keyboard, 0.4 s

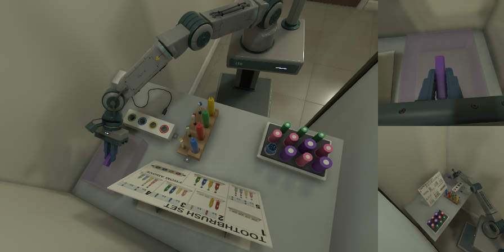R -374 674 207, -28 68 -68, -92 1 39, 16. Camera 775, -10 90 43, 99 11 0

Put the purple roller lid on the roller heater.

> d11 r62 w23 q6 x8
